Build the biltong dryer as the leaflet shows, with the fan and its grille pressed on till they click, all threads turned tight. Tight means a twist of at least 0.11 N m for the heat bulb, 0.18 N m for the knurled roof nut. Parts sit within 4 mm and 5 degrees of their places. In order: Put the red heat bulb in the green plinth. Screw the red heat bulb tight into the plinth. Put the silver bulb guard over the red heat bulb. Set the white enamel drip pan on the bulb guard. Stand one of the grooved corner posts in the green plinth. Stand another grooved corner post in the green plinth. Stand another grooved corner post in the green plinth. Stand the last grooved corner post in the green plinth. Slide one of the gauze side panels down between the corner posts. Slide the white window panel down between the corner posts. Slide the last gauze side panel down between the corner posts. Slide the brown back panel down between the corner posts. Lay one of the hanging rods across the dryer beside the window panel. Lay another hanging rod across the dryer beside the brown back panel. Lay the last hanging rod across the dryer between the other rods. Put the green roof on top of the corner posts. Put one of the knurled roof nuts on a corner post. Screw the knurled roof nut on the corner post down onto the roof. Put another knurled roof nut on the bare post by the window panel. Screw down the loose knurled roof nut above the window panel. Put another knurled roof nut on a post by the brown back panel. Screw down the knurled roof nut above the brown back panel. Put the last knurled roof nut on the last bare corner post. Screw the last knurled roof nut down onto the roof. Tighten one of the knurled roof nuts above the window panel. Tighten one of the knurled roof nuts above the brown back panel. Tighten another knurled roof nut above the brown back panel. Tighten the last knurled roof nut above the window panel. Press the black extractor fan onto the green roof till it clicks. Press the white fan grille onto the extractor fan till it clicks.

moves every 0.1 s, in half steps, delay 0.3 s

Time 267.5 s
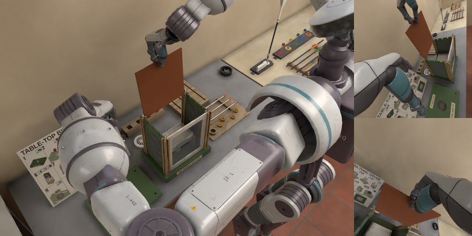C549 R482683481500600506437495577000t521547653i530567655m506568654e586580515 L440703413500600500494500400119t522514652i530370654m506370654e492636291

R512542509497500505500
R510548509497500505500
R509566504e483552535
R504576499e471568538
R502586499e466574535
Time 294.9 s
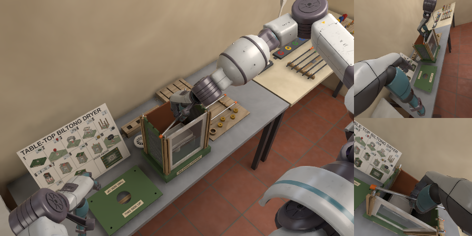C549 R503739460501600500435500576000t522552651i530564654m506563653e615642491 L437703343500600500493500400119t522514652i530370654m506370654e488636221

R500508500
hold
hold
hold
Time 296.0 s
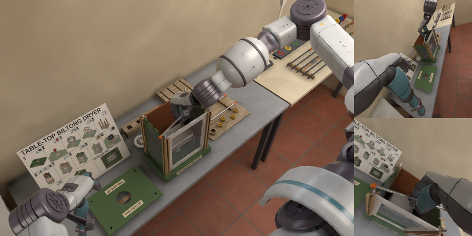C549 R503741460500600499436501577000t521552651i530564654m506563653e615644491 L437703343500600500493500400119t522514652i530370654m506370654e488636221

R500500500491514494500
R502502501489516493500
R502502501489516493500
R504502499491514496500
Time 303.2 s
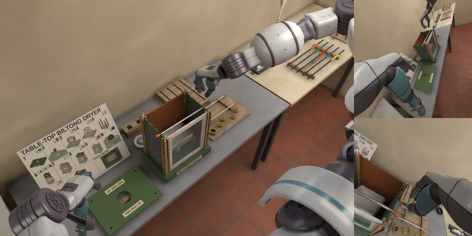C549 R531735497495600506435492576017t521539653i530576654m506577654e658644496 L437703343500600500493500400119t522514652i530370654m506370654e488636221

R567586584512500511500e559556487
R555608568510498509500e537564491
R542618554509500506500e517568492
R528632534507500504500e495574497
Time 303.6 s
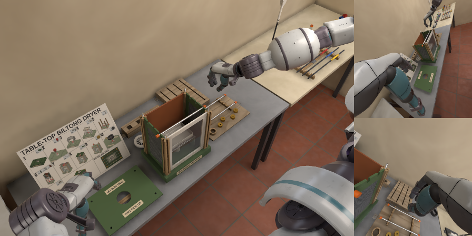C549 R547746517487598515436480574017t521539653i530576654m506577654e677652493 L437703343500600500493500400119t522514652i530370654m506370654e488636221

R517632521e480576499
R506628508501500502500e471574501
R499608502e469566498
R496578499e474548497
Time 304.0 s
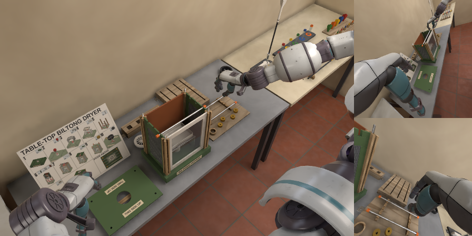C549 R556769529483596520436474573017t521539653i530577654m506577654e682665492 L437703343500600500493500400119t522514652i530370654m506370654e488636221

R499552498
R501526498
hold
hold
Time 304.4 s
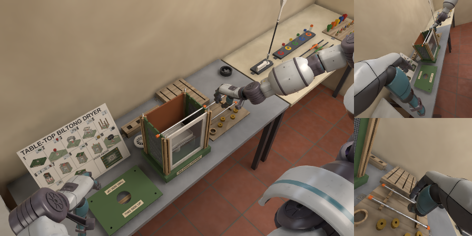C549 R557791531482596520436473572017t521539653i530577654m506577654e676678492 L437703343500600500493500400119t522514652i530370654m506370654e488636221

R498500499
hold
hold
hold
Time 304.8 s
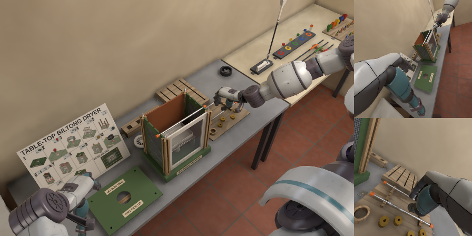C549 R557794530482596521437473572017t521539653i530576654m506577654e675680491 L437703343500600500493500400119t522514652i530370654m506370654e488636221

R500516500
R500536500
R501558498500498500500
R501564498e481540495
R502558499e481534495
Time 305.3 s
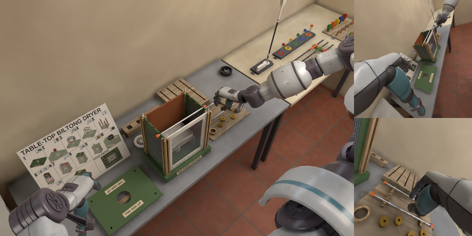C549 R557795531482596521437472572017t521539653i530577654m506577654e675681491 L437703343500600500493500400119t522514652i530370654m506370654e488636221

R500540500e485526494
R501522498e493516496
hold
hold
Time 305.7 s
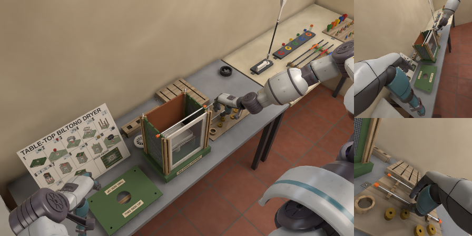C549 R557807530482596520436473572015t521541653i530576654m506577654e671688490 L437703343500600500493500400119t522514652i530370654m506370654e488636221

hold
R499502502t501496501
Rt501500501i500497500m500497500
Rt501502500i500496500m500496500
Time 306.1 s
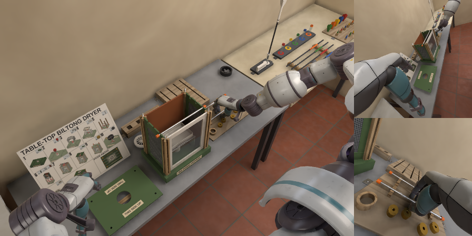C549 R557810530482596520436473572014t521542653i530576654m506577654e670690490 L437703343500600500493500400119t522514652i530370654m506370654e488636221

Rt500503500i500496500m500496500
Rt500504500i500496500m500495500
Ri500496500m500495500
Rt500500501i500495500m500495500
Rt500501500i500499500m500499500
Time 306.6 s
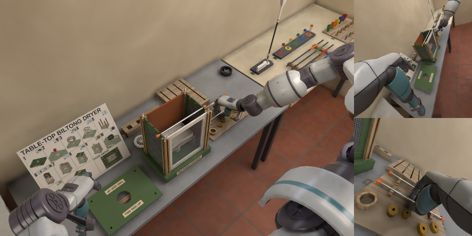C549 R557810530482596520436473572009t521544653i530573654m506573654e670690490 L437703343500600500493500400119t522514652i530370654m506370654e488636221

Rt501508497i500496498m500498498
Rt502514495i499493497m500497498
Rt502516494i499491496m500495497
Ri499490496
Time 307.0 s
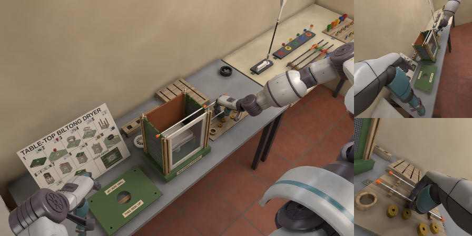C549 R557810530482596520436473572005t521545653i530570655m506570655e670690490 L437703343500600500493500400119t522514652i530370654m506370654e488636221

hold
Ri500491497
hold
hold
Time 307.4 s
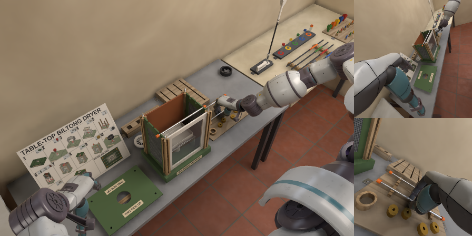C549 R557810530482596520436473572003t521547652i529569654m506570654e670690490 L437703343500600500493500400119t522514652i530370654m506370654e488636221

R500496500
R500490500
R500476500
R500462500
R500442500e517460506
R500422500e521448507
R500404500e527438507
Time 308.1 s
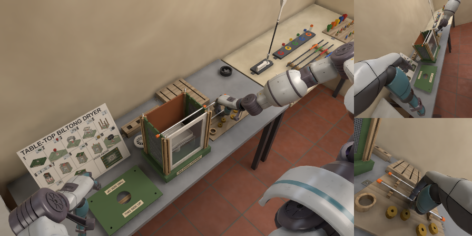C549 R557808530482596521436472572003t521547652i530570654m506570654e671689490 L437703343500600500493500400119t522514652i530370654m506370654e488636221

R502396499e532436504
R498388499e532434502
R498384499e533432500
R497384497e529436499
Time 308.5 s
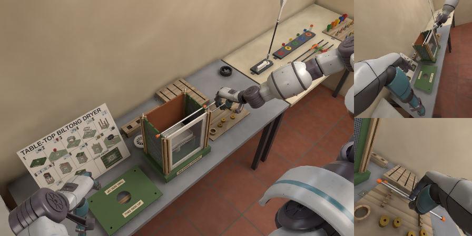C549 R557793530481596521436472572003t521547652i530570654m506570654e676679491 L437703343500600500493500400119t522514652i530370654m506370654e488636221

R491384494e525440498
R482386489t501514496e517442498
R474390481e506446500
R462398470e493452504
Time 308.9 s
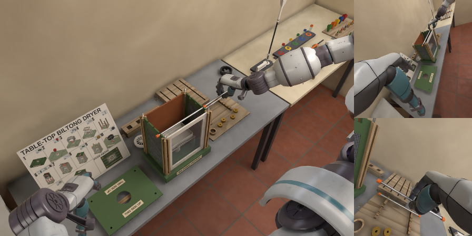C549 R557770530481596521436472572003t521547652i530570654m506570654e683666491 L437703343500600500493500400119t522514652i530370654m506370654e488636221

R452406461e478458507
R438420451500502500500e458466512
R427430446e443468514
R422454436e423476517
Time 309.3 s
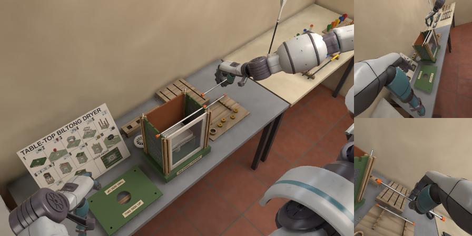C549 R552747526481596521436472572003t521547653i530570654m506570654e685655491 L437703343500600500493500400119t522514652i530370654m506370654e488636221

R416462433501502498500e415482517
R411470427e405486517
R410480427e398488513
R410484427e395490508
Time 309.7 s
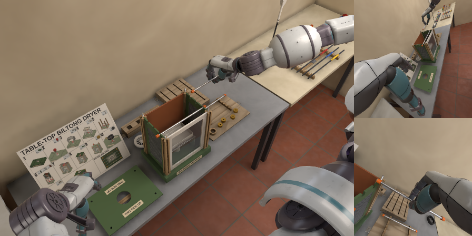C549 R539733515481596521437472572003t521547653i530570654m506570654e674649494 L437703343500600500493500400119t522514652i530370654m506370654e488636221

R410482427e392492503
R412488425500502500500e389494498
R411490427e388498494
R413488430e393496489
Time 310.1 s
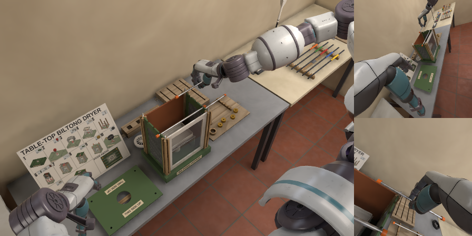C549 R521728500482596521438472573003t521547653i530570654m506570654e654646496 L437703343500600500493500400119t522514652i530370654m506370654e488636221

R422496436e400500486
R436504446e417506487
R451516458e435514487
R468532473e453524490
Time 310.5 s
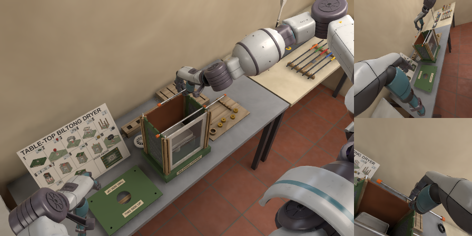C549 R503726485482596521438472574003t521547653i530570654m506570654e632645495 L437703343500600500493500400119t522514652i530370654m506370654e488636221

R481542485e469528492
R493546494499502502500e483528495
R499540498
R501528498500500500500
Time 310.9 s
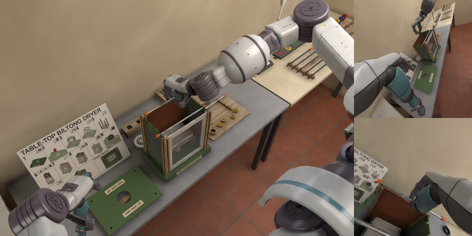C549 R492729476483596522438472574003t521547653i530570654m506570654e618648493 L437703343500600500493500400119t522514652i530370654m506370654e488636221

R500514500
R499504502
hold
hold
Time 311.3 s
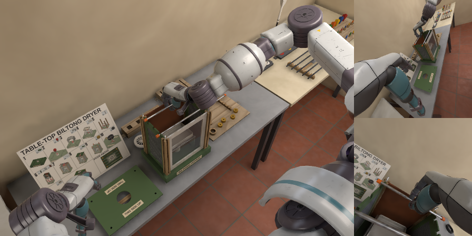C549 R491737475482596521439472574003t521547653i530570654m506570654e615653492 L437703343500600500493500400119t522514652i530370654m506370654e488636221

hold
hold
R501502498
R499504498
R499508496
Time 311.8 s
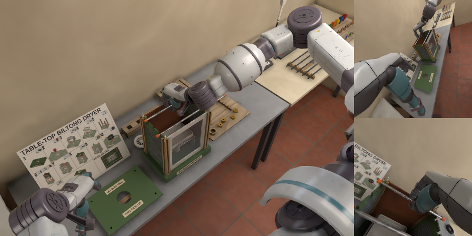C549 R491738476482596522439472574003t521547653i530570654m506570654e615653492 L437703343500600500493500400119t522514652i530370654m506370654e488636221

R499510498
R501512498
R500510500
R500510500
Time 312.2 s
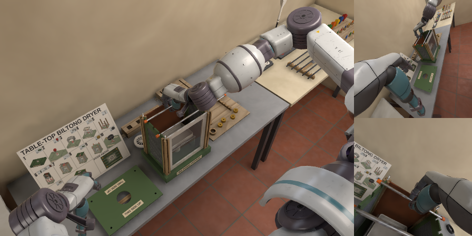C549 R491739475482596522439472574003t521547653i530570654m506570654e615654492 L437703343500600500493500400119t522514652i530370654m506370654e488636221

R500508500
R501510498
R500510500
R500512500e498500499
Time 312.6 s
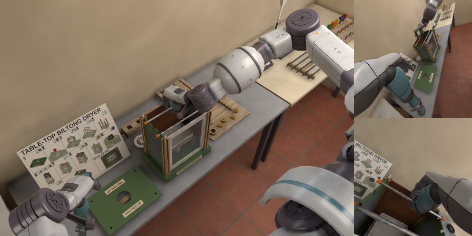C549 R491741475482596522439472574003t521547653i530570654m506570654e614656492 L437703343500600500493500400119t522514652i530370654m506370654e488636221

R502510501
R500506500
hold
Rt500514495
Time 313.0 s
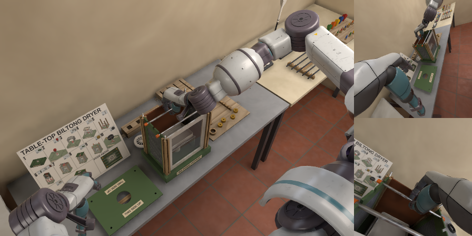C549 R491743475482596522439472574003t521547653i530570654m506570654e614657492 L437703343500600500493500400119t522514652i530370654m506370654e488636221

R502504501
hold
Rt500510497i500493498m500496499
Rt500503499i500497499m500499500
R500504500t500499500i500500499m500500499
Ri500501500m500500499
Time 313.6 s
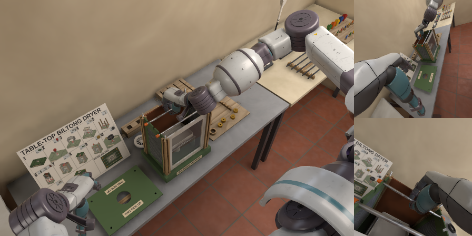C549 R491744475482596522439472574002t521548652i530570654m506570654e614657492 L437703343500600500493500400119t522514652i530370654m506370654e488636221

Rt500499500m500501500
Rt500499500i500501500m500502500
Rt500497500i500503500m500504500
Rt500496500m500505500
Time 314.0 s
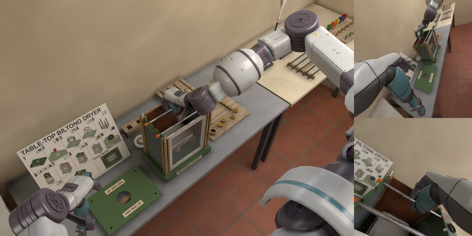C549 R491744475482596522439472574005t521546653i530571654m505571654e614657492 L437703343500600500493500400119t522514652i530370654m506370654e488636221

Ri500503500m500503500
hold
R500498500
R500484500
R500464500
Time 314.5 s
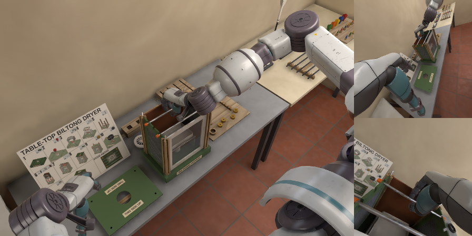C549 R491744475482596522439472574013t520542653i530574654m505575654e614657492 L437703343500600500493500400119t522514652i530370654m506370654e488636221

R500438500e512460503
R500420500t501499500i500501500e512448503
R500402500e516438502
R501400502t501498501m500501501e518440501
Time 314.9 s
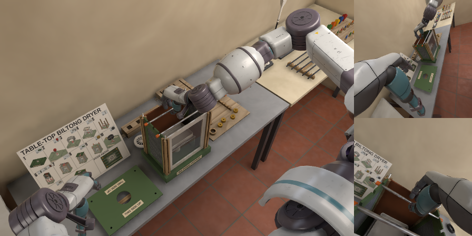C549 R491739475482596522439472574013t520542653i530575654m505576654e615655492 L437703343500600500493500400119t522514652i530370654m506370654e488636221

R509412515e529448501
R520440528e540466506
R537482549498498499500e557490513
R551512567e572506517
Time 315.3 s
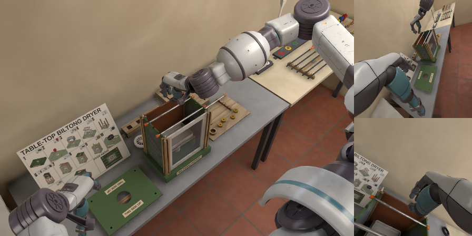C549 R491720475482596522439472574016t521540653i530576654m505576654e618644492 L437703343500600500493500400119t522514652i530370654m506370654e488636221

R567538590e591520517
R577548603e600528514
R583554609e603530510
R584556607500498500500e600530505
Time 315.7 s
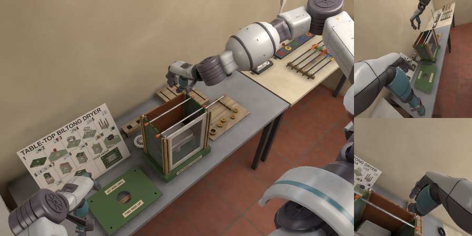C549 R499717486482596521438472573017t521539654i530576654m505577655e628641494 L437703343500600500493500400119t522514652i530370654m506370654e488636221

R582556606e595530502
R581556608e587528498
R580562606e576528495
R579570603e568532493
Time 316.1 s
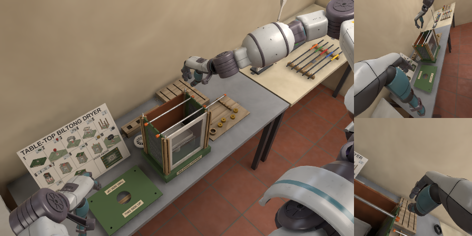C549 R516728507482596521437473573017t521540654i530576654m505577655e648646497 L437703343500600500493500400119t522514652i530370654m506370654e488636221

R572580595500498500500e553538493
R567596586e539546494
R556614570e519556497
R543624559e505564497
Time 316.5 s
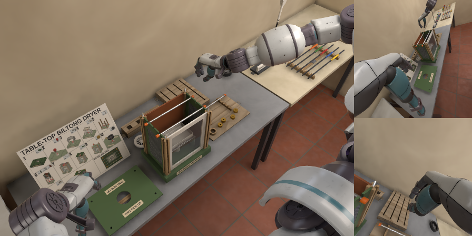C549 R531741529482596521437473573017t521540654i530576654m505577655e664652496 L437703343500600500493500400119t522514652i530370654m506370654e488636221

R529638539e488576497
R518638525e479584494
R508630510e473582493
R502616501e473578491
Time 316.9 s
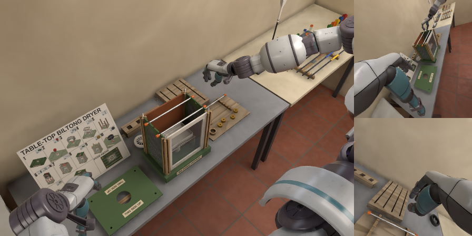C549 R542765543482596520436473572017t521540654i530576654m505577655e669662495 L437703343500600500493500400119t522514652i530370654m506370654e488636221

R497586497e480562491
R497554497e486542492
R499526498e493520496
R499510498e497508497
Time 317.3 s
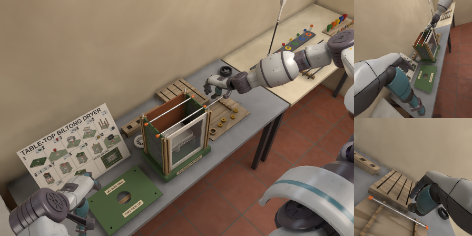C549 R544790545483596520436474572017t521540654i530576654m505577655e664678494 L437703343500600500493500400119t522514652i530370654m506370654e488636221

R500502500502500501500e500504500
hold
hold
hold
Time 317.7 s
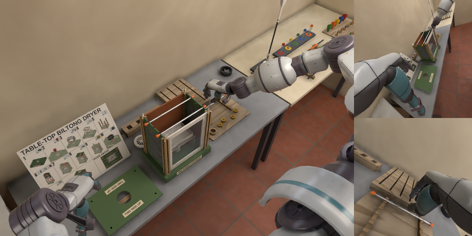C549 R544795545482596521436473572017t521540654i530576654m505577655e662683493 L437703343500600500493500400119t522514652i530370654m506370654e488636221

hold
hold
R498516499
R498532501
